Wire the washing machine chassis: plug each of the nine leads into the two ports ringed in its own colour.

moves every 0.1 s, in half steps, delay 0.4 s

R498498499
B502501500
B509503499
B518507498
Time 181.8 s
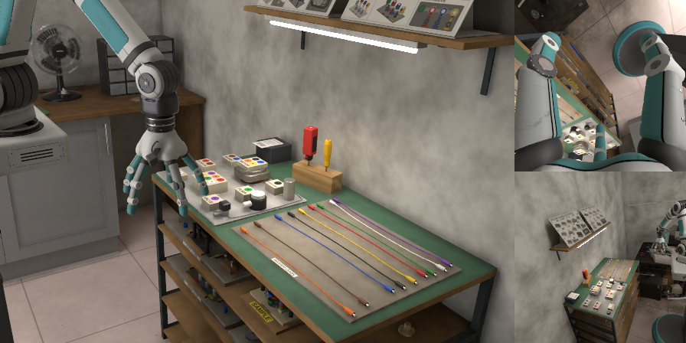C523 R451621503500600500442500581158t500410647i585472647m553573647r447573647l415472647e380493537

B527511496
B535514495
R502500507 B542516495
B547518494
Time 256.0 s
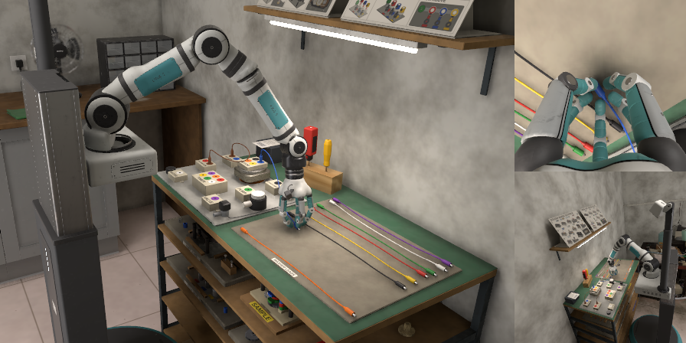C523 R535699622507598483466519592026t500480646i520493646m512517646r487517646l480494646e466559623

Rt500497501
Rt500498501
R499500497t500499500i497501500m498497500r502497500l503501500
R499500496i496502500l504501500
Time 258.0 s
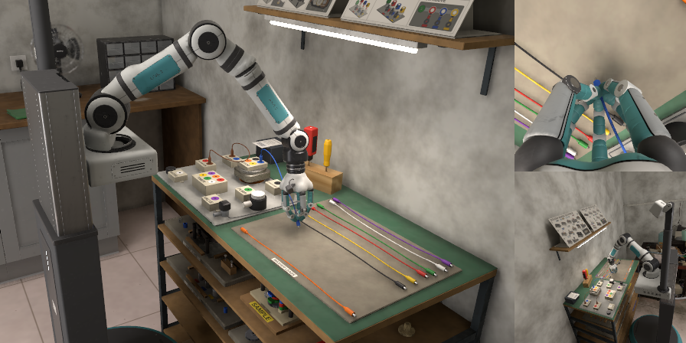C523 R535692620507598483466518592001t500492638i510496646m507506643r493506643l490496646e464555621

hold
hold
R496508505
R494518511
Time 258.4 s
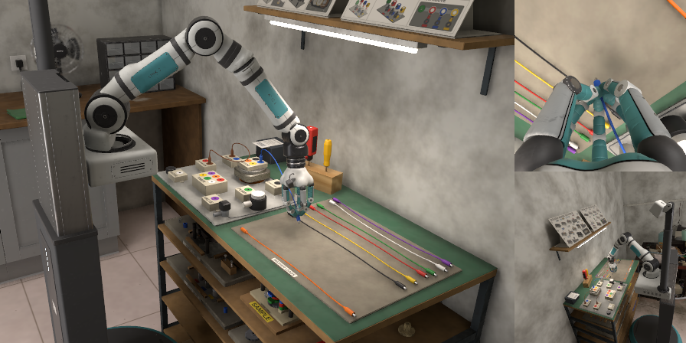C523 R535689620507598483466518592001t500492639i509496646m507506643r493506643l490496646e462553621

R493524515
R494524513
R495518509
R497510503
hold
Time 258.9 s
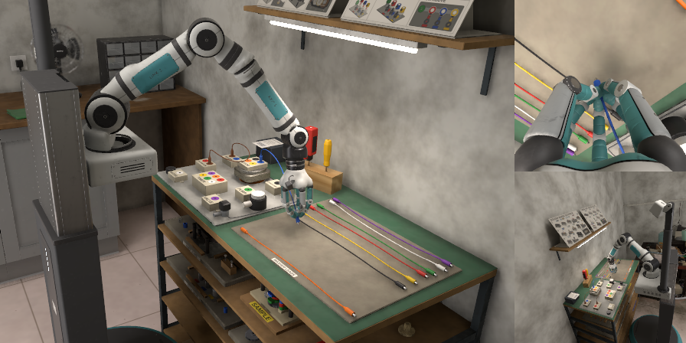C523 R535691621507598483466518592001t500492639i509496646m507506643r493506643l490496646e463554622

hold
hold
Rt500515488i463513462m477472466r523473466l537513462
Rt500502498i481507483m488487486r512488486l519507483
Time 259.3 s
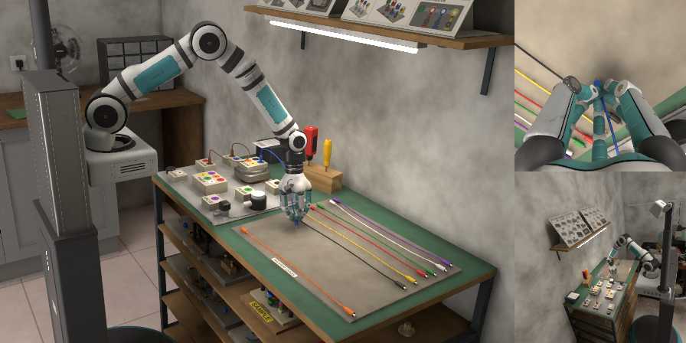C523 R534695623507598483466518592001t500492639i509496646m507506643r493506643l490496646e464556623

Rt500485506i508499498m504509500r496509500l493499498
Rt500479508i518496501m510517503r490517503l482496501
Rt500477509i520495502m511519504r489519504l480495502
Rt500488504
Rt500497500i506498501m504506501r496506501l494498501
Rm501500500r500501500
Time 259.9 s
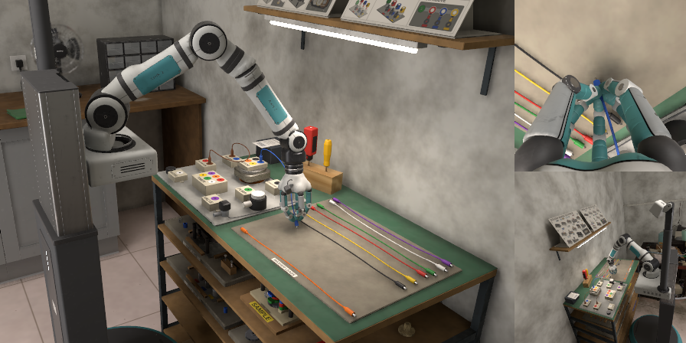C523 R534695623507598483466518592004t500490639i510495645m507507643r492507643l489495645e464556623

R499494497r501499500
R499488496t500501500i499500500m499499500
R499478497l501500500
R497470503
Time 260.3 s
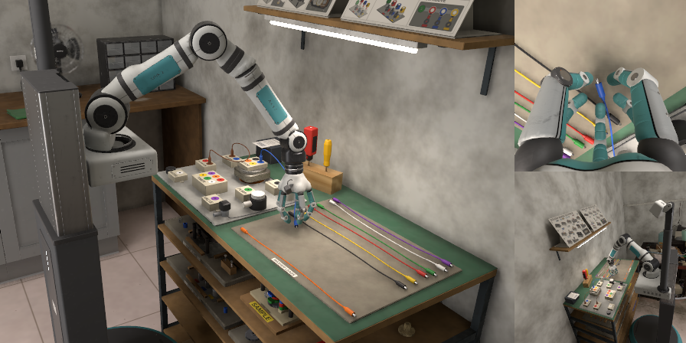C523 R534695623507598483466518592045t500469647i529491646m518525647r482525647l471491646e464556623

R497464510
R494464511
R496470507
hold
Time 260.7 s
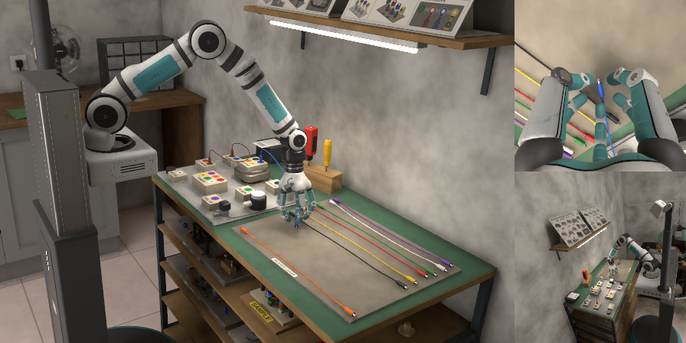C523 R534693622506598483466518592043t500471647i528491646m517524647r483524647l472491646e464555623

hold
hold
R498498499
hold
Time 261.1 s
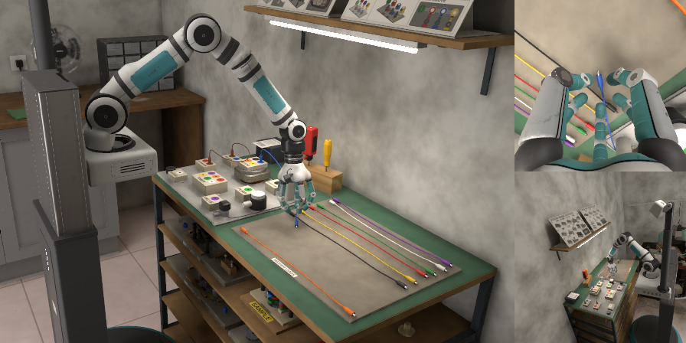C523 R534686624507598483466518592042t500471647i528491646m517524647r483524647l472491646e460551623

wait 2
R502512494500524500500t500503500i497501500m498497500r502497500l503501500
R506526489500548500500t500505500i496502500m497496500r503496500l504502500
R509532486499556502500t500505500i496502500m497496500r503496500l504502500
R509530486500552500500t500505500i496502500m497496500r503495500l505502500
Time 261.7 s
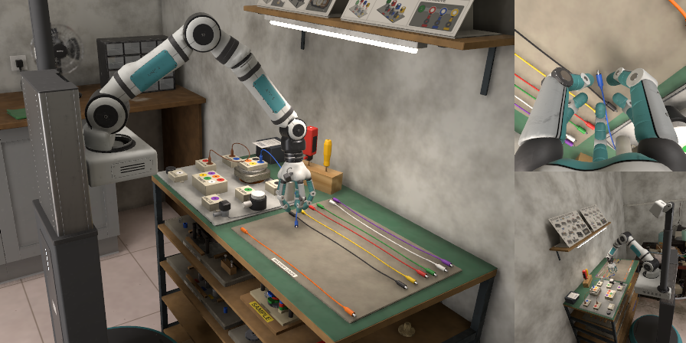C523 R534686624507598483466518592042t500471647i528491646m517524647r483524647l472491646e460550623

R503532490500534500500t500501500i499500500m499499500r500499500l501500500
R499532497t500507497i490503496m494491495r506491495l510503496
R497526501t500501500i499500500m499498500r501499500l501500500
R497516501t500502499i497501499m498497499r502497499l503501499
